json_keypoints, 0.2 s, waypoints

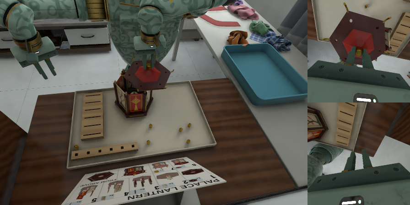R 449 -419 266, 0 1 -100, 49 -87 0, 20. L 437 -47 256, 1 1 -100, -1 -100 -1, 20. Base. Camera 954 -164 721, -57 17 -80, 20 98 7
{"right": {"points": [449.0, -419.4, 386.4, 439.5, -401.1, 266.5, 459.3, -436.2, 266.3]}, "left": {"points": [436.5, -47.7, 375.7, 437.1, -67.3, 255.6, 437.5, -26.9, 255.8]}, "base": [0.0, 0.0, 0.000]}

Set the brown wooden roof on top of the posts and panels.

{"right": {"points": [448.9, -419.2, 386.5, 439.4, -401.0, 266.6, 459.2, -436.0, 266.4]}, "left": {"points": [437.7, -62.1, 376.2, 437.4, -71.3, 256.1, 437.6, -51.3, 256.3]}, "base": [0.0, 0.2, 0.000]}
